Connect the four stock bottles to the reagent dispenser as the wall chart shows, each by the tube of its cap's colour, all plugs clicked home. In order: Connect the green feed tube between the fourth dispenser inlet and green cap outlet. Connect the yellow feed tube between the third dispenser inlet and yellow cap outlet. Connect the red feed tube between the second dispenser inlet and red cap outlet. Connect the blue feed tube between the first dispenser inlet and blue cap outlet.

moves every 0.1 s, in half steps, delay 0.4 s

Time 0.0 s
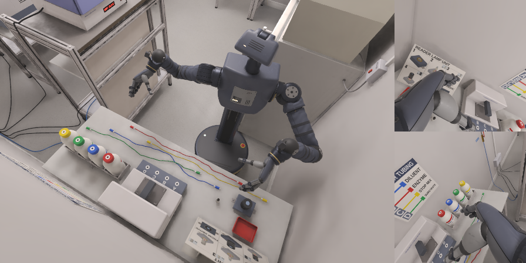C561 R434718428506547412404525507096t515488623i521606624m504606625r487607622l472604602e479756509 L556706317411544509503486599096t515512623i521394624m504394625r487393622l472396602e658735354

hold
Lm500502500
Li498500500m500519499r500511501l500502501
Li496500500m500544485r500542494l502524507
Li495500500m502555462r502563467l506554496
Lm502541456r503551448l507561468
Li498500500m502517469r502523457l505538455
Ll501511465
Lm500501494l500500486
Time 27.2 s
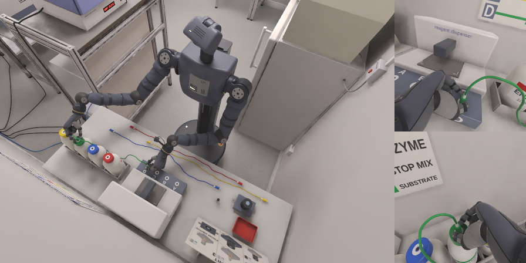C561 R344761381528571436409499460008t517532624i516565625m506545563r490543556l478542551e415764457 L439798355425566492494505600010t517471624i516439626m506455563r490456556l478458551e551783402

R497494511m500500502r500500502l500500502 Lm500501504r500500502l501501503
R492490521m500500502r500500502 L503500501r500500502l500500504
R488488527r500500502 L518492503m500499502r500500502l500500502
R487484531503498501500l501500501 L537484505r500500502l500500501
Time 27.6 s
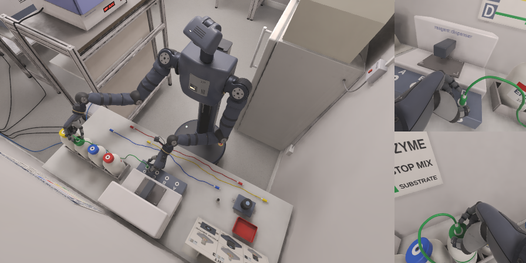C561 R344761381528571436409499460021t515522624i515572625m506544571r490541563l478539556e415764457 L439798355425566492494505600021t515479624i515428626m506457570r490459561l478460556e551783402

R485478538507496508500r500499501 L552472505
R483472545512494513500 L561458506501500497500m500499501r500500502e550500484
R486470548517492515500r500499501 L568446502502498493500r500501501e551492467
R496472547521490519500 L573436494505494490500m500500501e541486464
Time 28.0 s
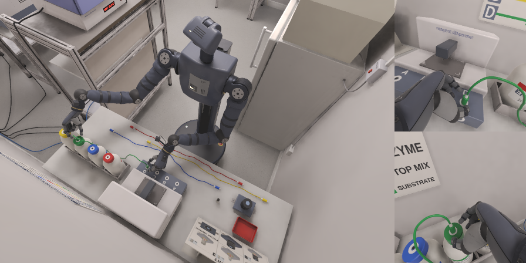C561 R342759386528571436409499459021t515522624i515572625m507544574r490541565l478539558e414764459 L442797355426566492494505600020t515478624i515428626m506457573r490459564l478461559e552784402

R520486538521490521500 L574434481510494484500e525482461
R546504525521490521500 L573436466510496480500e516474451
R560516511521490519500 L577442459511502482500e526470448
R567522500517492515500 L582448455512508486500e543468451
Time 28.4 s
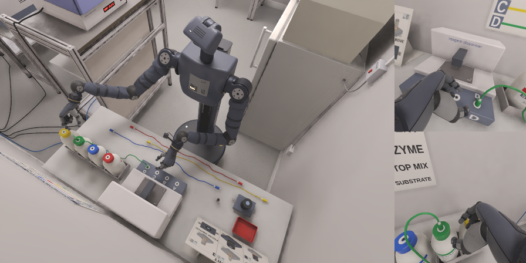C561 R339753396523580445411494455021t515522624i515572625m507544574r490540566l479539559e408761465 L457787355428569492492504600021t515478624i515428626m506456574r490460566l479461559e563784399

R568524497517492515500 L584456453510512491500e560466456
R569524499517492515500 L586462454506514494500
R567524500515492514500 L589466455503516495500
R565524500517492514500 L589470457499516498500
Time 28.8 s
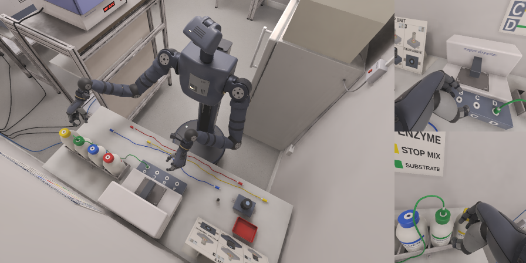C561 R349755402513591460416489447021t515522624i515572625m507544574r490540566l479539559e410764471 L474774349437578497491497600021t515478624i515428626m506457574r490460566l479461559e569779389

R567524500517492514500 L590476459494516500500
R566526498517490515500 L592480460490516501500
R567526500517490515500 L594482460484514503500
R567524500515492514500 L594484460478512503500
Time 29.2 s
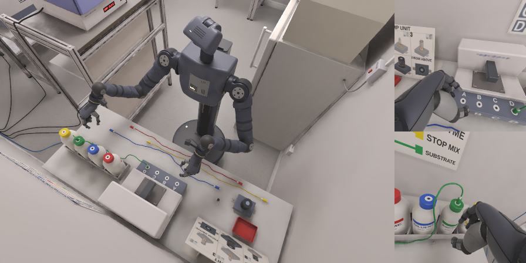C561 R363760402504596473421486441021t515522624i515572625m507544574r490540566l479539559e416771476 L493765339441581507502493600021t515478624i515428626m506457574r490460566l479461559e584771381

R566524498515492514500 L595488462471510501500
R566526498517492515500 L593494462463508497500
R567526500517492515500 L594500464460504492500
R567526500517492514500 L595504468456500487500
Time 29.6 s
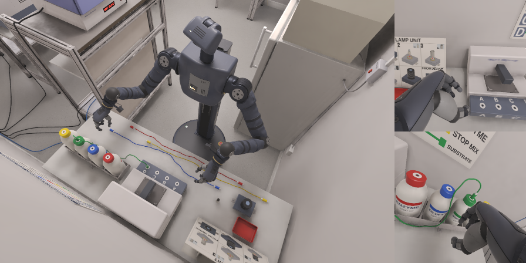C561 R378766402493599485427485434021t515522624i515572625m507544574r490540566l479539559e420775480 L514761329441580505514503599021t515478624i515428626m506457574r490460566l479461559e606763384

R566526498517492514500 L595510474454498481500
R566526498517492515500 L593514481456494474500
R567526500517492515500 L594518487461492468500
R566528498516492516500 L596522493468490464500
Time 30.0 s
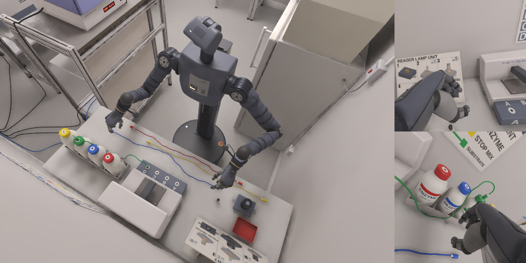C561 R393772402482598497432485428021t515522624i515572625m507544574r490540566l479539559e424778483 L535760320444582485520530593021t515478624i515428626m506457574r490460566l479461559e625755396

R568528497515492514500 L596526497473488462500
R569526499517492514500 L594528498479486459500
R565528500517492515500 L591532497486486454500
R563532499517492515500 L589536495494484454500
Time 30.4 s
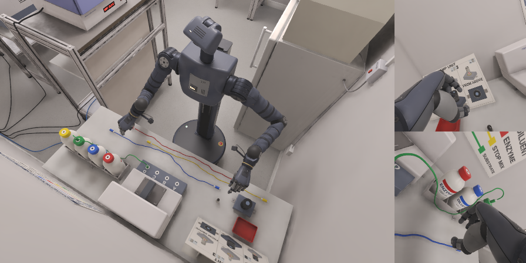C561 R407778402470595508439487422021t515522624i515572625m507544574r490540566l479539559e428780483 L557763315463582457526554580021t515478624i515428626m506457574r490460566l479461559e633753412

R560540498517492515500e534514489 L586540494501484451500e512484511
R554548498517492515500e553522496 L584544493508484451500
R546556500520492517500e565524507 L580550487516484451500
R535560499521492519500e566522515 L577556486522486451500
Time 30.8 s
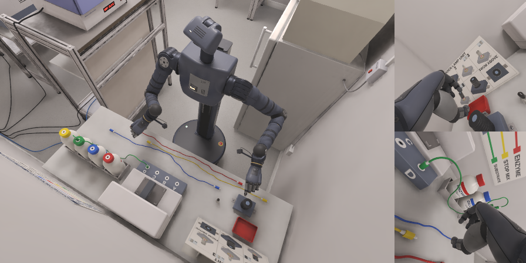C561 R422784403458589518445490417021t515522624i515572625m507544574r490540566l479539559e432782480 L580769314495582443536555575021t515478624i515428626m506457574r490460566l479461559e636754424

R523562499518492517500e552516519 L572562490527488452500
R512560498514492512500e526508517 L568570495530490455500
R504548499506494506500 L550580499525494467500
R500532500501498502500 L530586501517498480500
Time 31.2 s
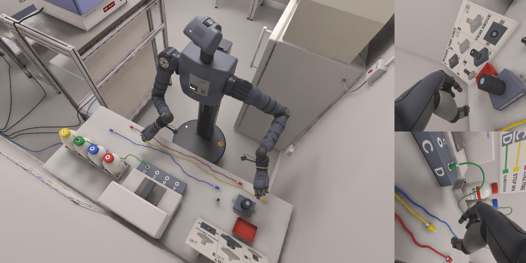C561 R433794403445579527451496413021t515522624i515572625m507544574r490540566l479539559e443787479 L600780312532581451544533583021t515478624i515428626m506457574r490460566l479461559e638749424

R499516503 L513576502508500491500
L503556501
L498530501
hold
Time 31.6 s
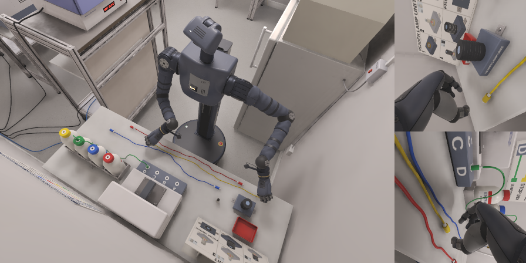C561 R435806402438572531455500411021t515522624i515572625m507544574r490540566l479539559e450789483 L614797311558575469544503590021t515478624i515428626m506457574r490460566l479461559e640743414

L498500501
hold
R500502500t500504500i500497500 L500502500t500496500i500505500
R500514500t500505500i500496500 L500512500i500506500
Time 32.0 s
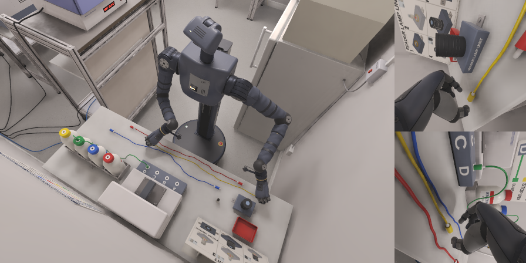C561 R435807402438572531455500411021t515522624i515572625m507544574r490540566l479539559e450789484 L615807311560574470544500590021t515478624i515428626m506457574r490460566l479461559e637748413

R500524500 L499524498t500496500i500506500
R500528500t500504500i500496500 L499528498t500496500i500506499
R500526500t500503500i500496500 L500526500i501506500
R500518500t500503500 L501516502t500497500i501505500
Rt500504500i500496500 L501506502t499496500i500504500
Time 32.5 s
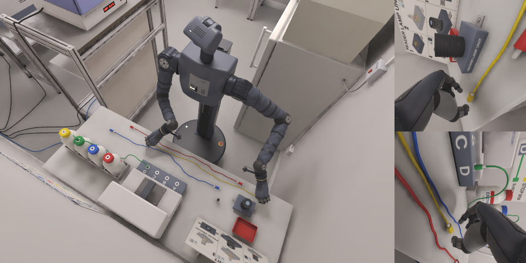C561 R435808402438572531455500411017t515525624i515570625m507544574r490540566l479539559e451789484 L615808311560575470544500590016t515475624i515432626m506457574r490460566l479461559e637749413

Rt500504500i500496500 Lt500496500i500506500
Rt500504500i500496500 Lt500496500
Rt501504500i501496500 Lt500496500
Rt501504500i501496500 L503502501502500499500t501491497i502511496m500500499r500500499l500500499
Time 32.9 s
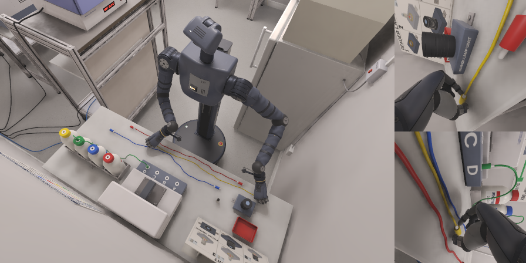C561 R434813402438572531455500411011t515528624i515566625m507544574r490540566l479539559e451789485 L615813311559575470545500590009t515472624i516438626m506457574r490460566l479461559e635752414

Rt501502500i501495500 Lt502481493i504520491m500500497r500500497l501499498
Rt501505498i501494498 Lt503474489i505527486l501499497
R500500500t501515495i502485494m500500498r500500497l500500498 L500500500t503476490i505525488m500500497r500500497
R504486499497502497500t502524490i504476489m500500497 L495482504502498506500t503475490i504526488m500500497r500500497l500500498
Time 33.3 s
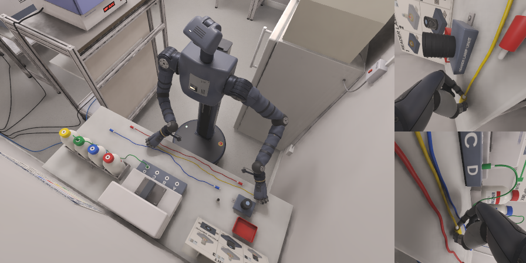C561 R434814402438572531455500411006t515532624i515562625m507544574r490540566l479539559e451789485 L615813311559575470545501589005t515469625i515441627m506457574r490460566l479461559e635752414

R507466496493504492500t502519493i503483493m500500497r500500497l501500497 L489456506502498512500t503478492i504522490m500500497l500500498
R507450496488506489500t501511497i500491497m500500497r500500497 L479436507503496516500t502486496i503515495m500500497r500500497l500500498e523456495
R503440497486508488500t503510497i498490496m500500497l501501498 L470430512503496518500t502489497i502511496m500500497l501499498
R493436498485508486500m500500497r500500497l500500498 L452434515505494522500t501488496i502513495m500500497r500499497l500499498
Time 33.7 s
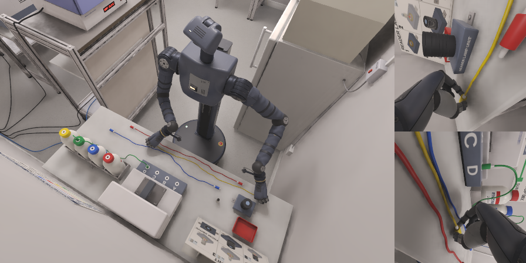C561 R435813402438572531455500411004t515533624i516560625m507544574r490540566l479539559e451789485 L615813311560574470545500589002t515467624i517443625m506457572r490460563l479460557e635752413

R479438498484508484500i501490497m500500497l500500498 L435442520505494523500t502485495i502516494m500500497l500499498
R456442501482508483500m500500497r500501497l500500498e477496495 L421450523506494525500t502486496i502513495m500500497r500499498l500500498
R437446507479508481500 L414458527506492525500t502484495i503515494r500499498l500499498
R428450510480508483500m500500497r500501498l500501498 L410460526504492526500t501487496i502513495m500499498e489510478
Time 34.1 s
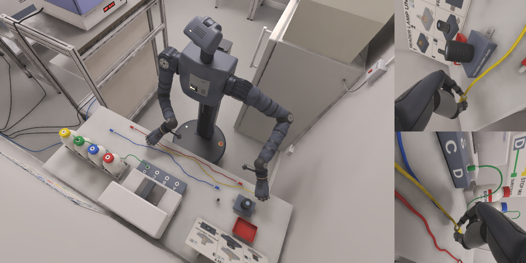C561 R436805401444578528452497412003t514534624i516560625m507544570r490540562l479540556e453789483 L611803313553580473542503591003t515468624i516442626m507456568r490460560l479460554e639744413

R426454511482508483500t502514496i502487496m500500497r500501498 L410462526504494526500t502489497i502511496r499499499
R427456508482508483500t502516494i503484494 L412464528506494525500t502487496i502513495r499498499
R427454506482510483500t502519493i503482493m500501499r500501499l500501499 L412464528506494525500t502488497i502511496
R425454509482510483500t503521492i504479492r500501499 L412464528506494525500t501487496i502513495
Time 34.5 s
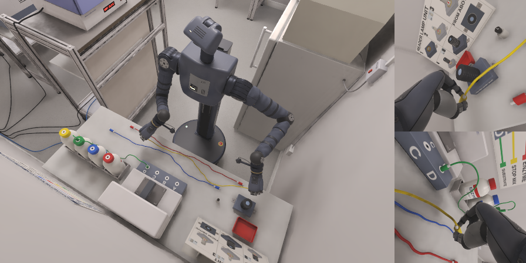C561 R428791402458589518445491417003t515534624i516560625m507544566r490541559l479540553e449788482 L593790319536591479536507593003t515468624i516443625m507456564r490459557l478459552e639744411

R426456511483508485500t502519493i503482493 L412464528506494525500t501484495i502515494
R426456511481508485500t502516494i502484494m500500499r499501499 L408464527506494525500t501487496i502513496
R426456511480510483500t501514495i500487495 L408464527504494526500t502488496i502511496
R426458511482510483500t502512496i502489496 L410470526504494526500t502487496i502512496
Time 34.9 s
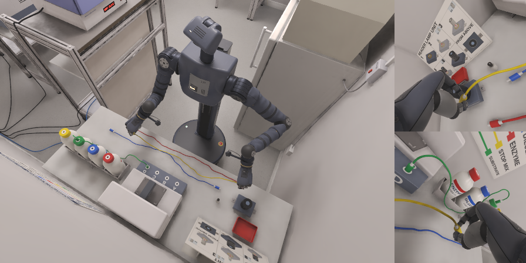C561 R412781403471596507438487422002t515535624i516560625m507544563r490541557l478541551e443787482 L572782325519597484530510595004t515468624i516443625m507455563r490457556l478458551e635748405

R426458511482508483500t502511497i502490497 L409476524506494527500t502484495i502515494
R425456509480508483500 L405482524506494527500t502488497i502511496
R425458509480508483500 L404488522505494528500
R425462507482508483500 L410494520504494526500
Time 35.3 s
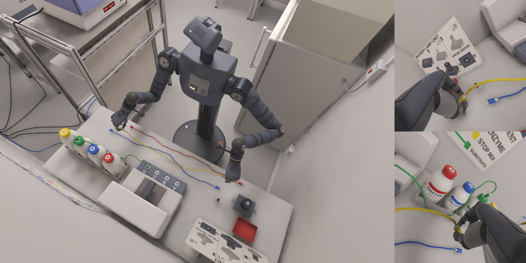C561 R396771405484599494431485429003t515534624i516560625m507545562r490543556l478542551e437784478 L552774332500599488523512597004t515468624i516442626m507455563r490457556l478458551e625755397

R424464505482510483500i501489496 L414500519505494523500
R423466501480510483500 L417508516505494523500
R420472500480510483500 L418512513503494524500
R424478497482508483500t501512496i502488496 L420516513503494524500e443530514
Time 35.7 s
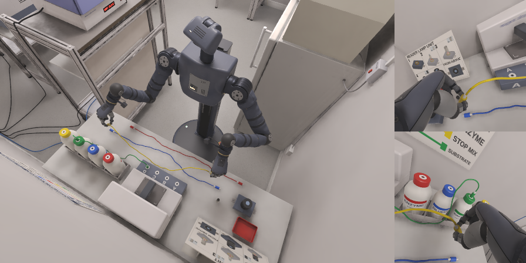C561 R380762407497598481425485435003t516534624i516560625m507545562r489543556l478542551e429779472 L530770337480598491516512598004t515468624i516442625m507455563r490457556l478458551e609766391

R429482493483508485500m500500501 L421520510505494522500
R432486490483508486500t501515495i502486495 L423524509505494522500
R431490488483508486500t502518494i503483494 L423528509503494522500
R431492488483508486500t502520492i503481492 L423530508503494522500t502486495i502514495
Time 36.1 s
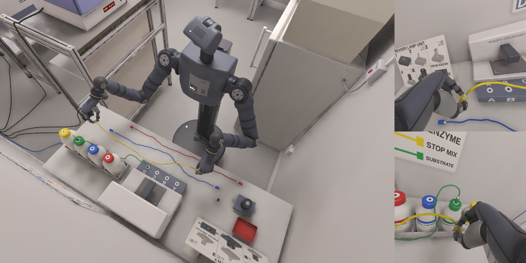C561 R365755407507594468420487442003t516534624i516560625m507545562r489543556l478542551e420772467 L513771341465593494510510599004t515468624i516442626m507455563r490457556l478458551e593775391

R433496487485508486500t503522491i504478491 L423532508503494522500t502487496i502513496
R433500486485508486500t503525489i505476489 L423532509503496522500t502484495i502515494
R431502482483510486500t503524490 L423532508505496522500t502482494i503518493e458512526
R433502481483510486500 L423532508505494522500t502480493i503521491e468502506
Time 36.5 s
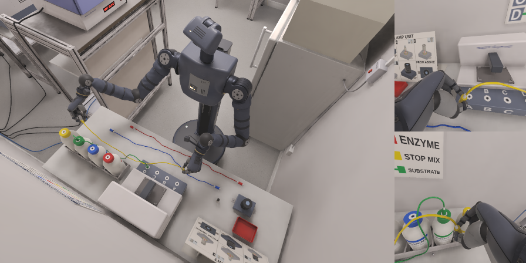C561 R347751404518587453415490449003t515534624i516560625m507545563r489543556l478542551e413765462 L492776343448585495503508600004t515468624i516442626m507455563r490457556l478458551e581781396

R438504482486508488500 L427532506503494522500t503477491i504523490e475498493
R447504485489506491500 L437528507502494518500t503475490i504525488e480498490
R461502489491506492500 L451520505502496514500e482496489
R479500494 L474510504t503478491i504522490e489496493
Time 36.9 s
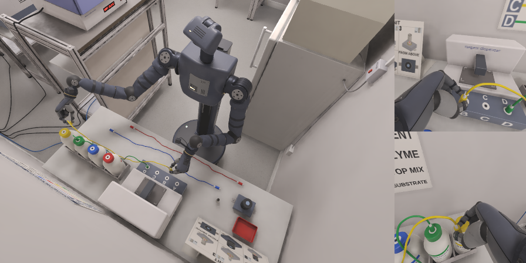C561 R332750400525578442411495455002t515535624i516560625m507545563r489543556l478542551e407756459 L474783345435576495498505600004t516467624i516442626m507455563r490457556l478458551e570785403

L494502502501500504500t502486495i503514494e497498499
Rt502521491i504479491r500501500 Lt502489497i502511496e502500499
Rt501513495i502487495m500500499 L502500499
Rt501510497i502490497 L498500501t502489497
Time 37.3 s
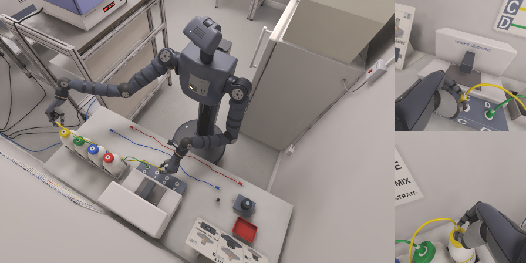C561 R320751397529569434409499459002t515535624i516560625m507545563r489543556l478542551e401746457 L459789347426567494494502600003t515467624i516443625m507455563r490457556l478458551e565785401

hold
hold
R500500500m500500501
hold
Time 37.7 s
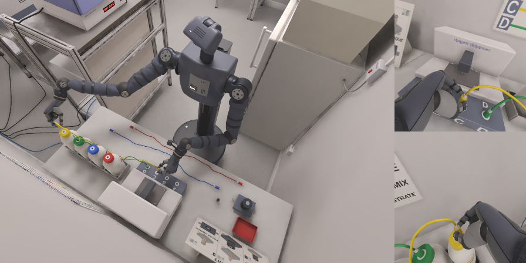C561 R319750396528569433408498460003t515535624i516560625m507545563r490543556l478542551e401745457 L458789347425565494494501600004t515468624i517442625m507455563r490457556l478458551e565785401

hold
hold
hold
hold
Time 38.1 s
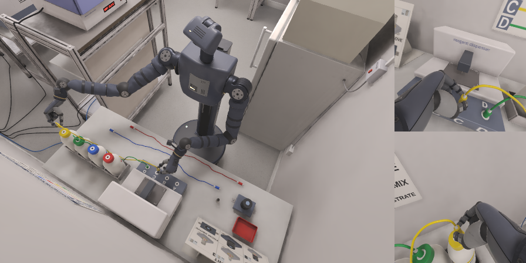C561 R319751396528569433408498460003t515534624i516560625m507545562r490543556l478542551e401745457 L458789347425566494494501600004t516468624i517442625m507455563r490457556l478458551e565785401

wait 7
R504508492492500494500 L493508498501500504500e501498497
R506516486486500488500 L489518497505500509500e505498494
R504520486486500490500 L489520497505500509500e506498492
R503518491489500493500 L491518497504500507500e504498492
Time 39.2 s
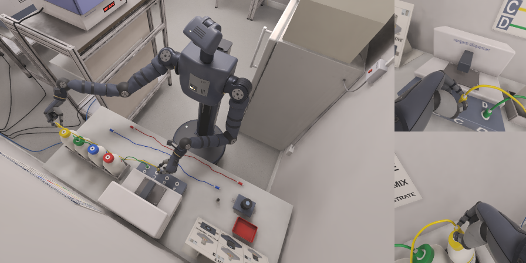C561 R319751396528569433408498460003t515534624i516560625m507545563r490543556l478542551e401745457 L458789347425566494494501600004t516468624i517442625m507455563r490457556l478458551e565785401

R503516495 L496516499e503498497
R502514499 L501514502e503500501
R503514501 L501514502e502502506
R502516499t503511497 L500516500e502502506
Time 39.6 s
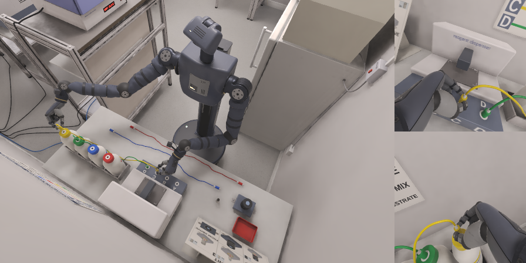C561 R320753394532562428408501460003t515534624i516560625m507545563r490543556l478542551e401746456 L456792347422562496494499600004t516468624i517442625m507455563r490457556l478458551e565784400

R500518500 L500518500e502502506
R500522500t502512496i501488496 L500522500t502486495i501514495e502504506
Rt501515495i502486495 L500520500t502483494i502517494e502504506
Rt500517494i502483494 L500512500t501481493i503519492e501502504
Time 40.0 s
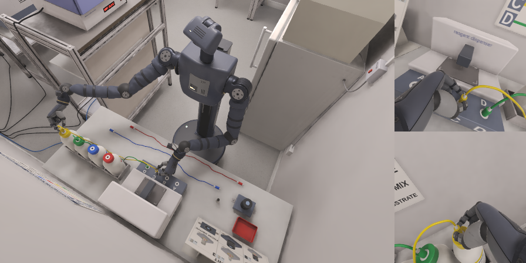C561 R321757393533560427408501460003t515534624i516560625m507545563r490543556l478542551e402747456 L455795347421561497494497600004t516468624i517442625m507455563r490457556l478458551e566784400

Rt500519492i503480492 Lt500479492i504522491e501500502
Rt500522491i504478491 Lt500477491i504525489
Rt500524490i504476489 Lt500476490i504526488
hold
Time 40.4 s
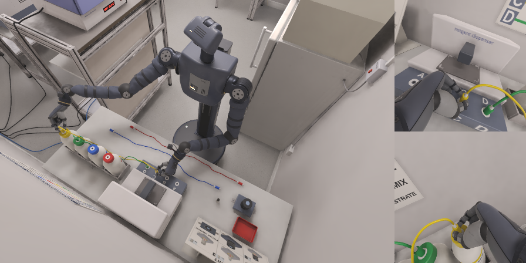C561 R321759394533559426408501460003t518535624i516560625m507545563r490543556l478542551e402748457 L455798346420560496494498600003t518467624i516442625m507455563r490457556l478458551e566785401

Ri496475488
R500504494 L500508500
R500506494
hold
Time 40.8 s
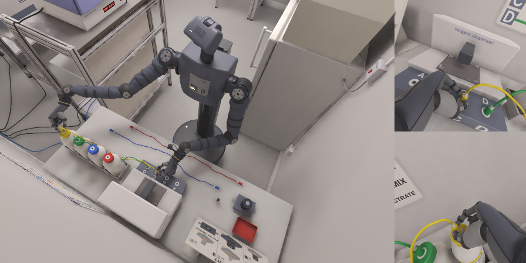C561 R321759394533560427408501460002t519536624i524560626m507545563r490543556l478542551e402748457 L455798346420560496494498600003t518466624i516442625m507455563r490457556l478458551e566785401

Rt502523490 Lt499476491
R499510496t504530485i504469483 L500510500t500469486i507533483
R499512496t504532484i504467482 L500512500t500467484i507535480
R497516497 L498516501t501467484
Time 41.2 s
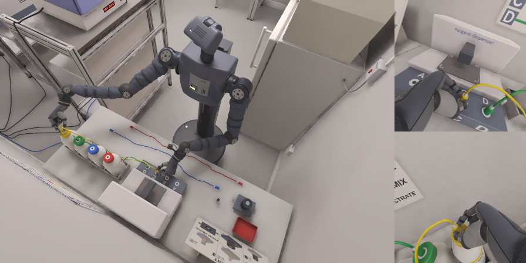C561 R321759394533559427408501460002t516536624i518560625m507545563r490543556l478542551e402748457 L455798346420560496494498600003t518466623i516442625m507455563r490457556l478458551e566785401

R496524499 L499522503
R496530501 L499528503
R497534499 L496534501
R499536496 L496536501
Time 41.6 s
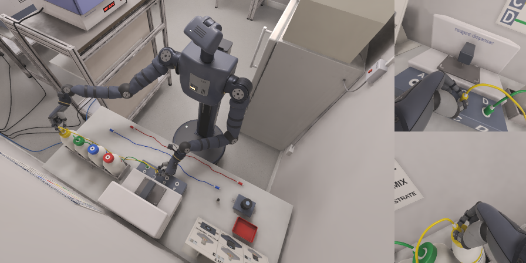C561 R321759394533559426408501460001t517536623i517560625m507545563r490543556l478542551e402748457 L455798347420560496494498600002t518466624i516442625m507455563r490457556l478458551e566785401

Rt498531484
R500528494t499532484 L496524501
R503512491 L496510499
R505504490 L496500499
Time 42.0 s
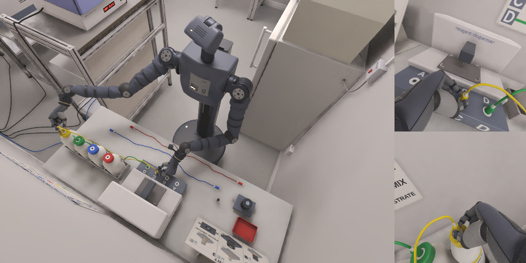C561 R320760394532559426408500460001t521537623i516560625m507545563r490543556l478542551e402748457 L456799347420560496494499600002t518466623i517442625m507455563r490457556l478458550e566785402

R504504492
Lt503467484
R505506494 L500502500
hold
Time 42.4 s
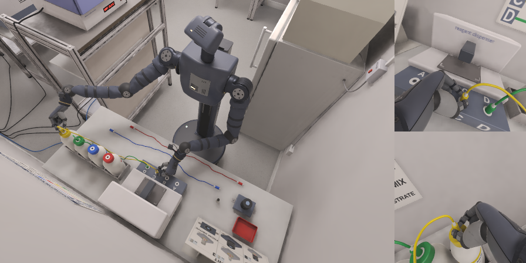C561 R320760394532559426408500460000t522537623i516560625m507545563r490543556l478542551e402748457 L456799347420560496494499600002t518466623i517442626m507455563r490457556l478458550e566785401

hold
Lt502470486i506532483
R503506495t500520492i504479491 Lt503467484i507535480
R503504495t500504499i501496499
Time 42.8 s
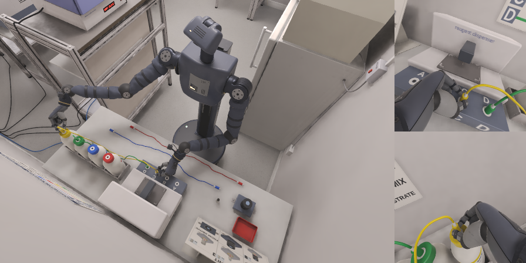C561 R320760394532559426408501460001t520537623i516560625m507545563r490543556l478542551e402748457 L455799347421561496494498600002t517466623i516442625m507455563r490457556l478458551e566785401

R503498495t500499500i499501500
R501490496t500498500i498502500
R499480496t500497500i499503500
R497470497t500493500i500505500m500500502r500499501l500499501
R496470501t497492500i499505500m500500504r500500503l500500503 L498502501
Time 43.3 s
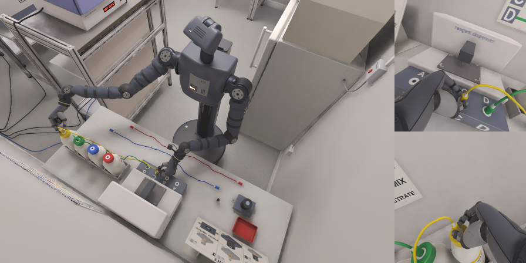C561 R320760394533560427408501460002t520536624i518561625m507545563r490543556l478542551e402748457 L455799347421561496494498600002t517466623i516442625m507455563r490457556l478458551e566785401

R496484501t496494500m500499504r500499504l501498505
Ri500501500m500498505r501497505l501499503
Rm499499504r500498505l501498505
R500500500r500499504
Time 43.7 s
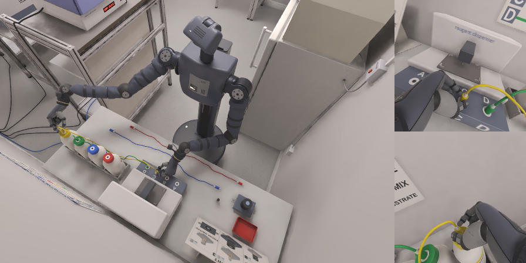C561 R320756393533560427408501460008t520531624i515564625m507545563r490543556l478542551e402746456 L455799347421561497494498600002t517466624i516442625m507455563r490457556l478458551e566785402

Rt499504501i500495500m499501505r500500504l500499504
Rt499503501
Rt499504500i500495500
Rt499505500i500495500m500500501
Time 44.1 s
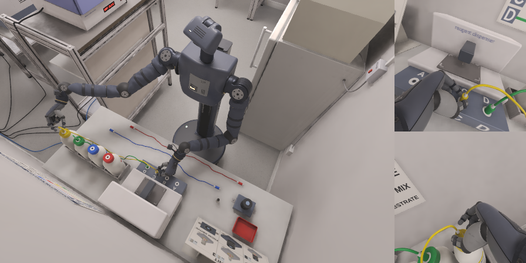C561 R320754393533560427408501460015t516526624i515568625m507543569r490540562l479540556e401745456 L455799347421561496494498600002t517466623i516442625m507455563r490457556l478458551e566785402

Rt500505500i500495500
Rt500504500i500494500
Rt500505500i500494500
Rt500505500i501494500
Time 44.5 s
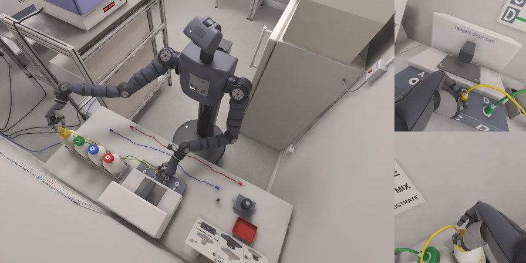C561 R320754393533560427408501460010t515528625i515563626m506544574r490540566l478539560e401745456 L455799347421561496494498600002t517466623i516442625m507455563r490457556l478458551e566785402

Rt500505500i501494500
Rt500502499i500497499
R501502497t501510497i502490497m500500499r500500499l501501498 L500502500
Rt502516495i503485494m500500497r500500497
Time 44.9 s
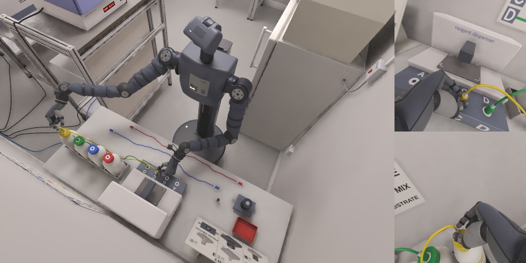C561 R320754393533560427408501460003t515533625i516558626m506544574r490540566l478539560e401745456 L455799347421561496494498600002t517466623i516442625m507455563r490457556l478458551e566785402

Rt502517495i503483494l501500497
Rm500500497r500500497l501500497
Rt501516494m500500497r500500497
Rt501517494i502483493m500500497r500500497l500500498
